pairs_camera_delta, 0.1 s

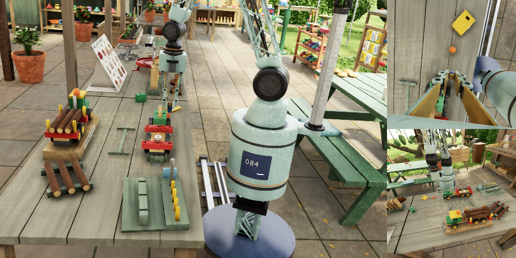R -110 -119 1669, -8 91 40, 99 5 9, 18. Base. Camera 667, 7 -91 -40

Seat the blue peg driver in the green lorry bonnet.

position x=-7 y=-25 z=-40 rotation rx=-0.2 ry=+0.0 rz=-0.3 grip=-18 | base forward=+0 left=+0 turn_left=+0.0
